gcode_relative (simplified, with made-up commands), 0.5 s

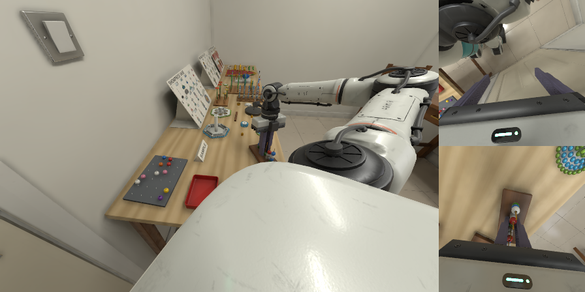R 192 -612 40, -9 8 -99, -66 -75 0, 16. L 195 285 290, 0 0 -100, 0 100 0, 128. Base. Head -60 39. Camera 113 -74 488, 39 -67 -64, -87 -50 0

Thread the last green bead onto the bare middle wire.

T1 G91 G1 X0.2 Y0.0 Z-0.8 A0.0 B0.0 C0.0 S23.3
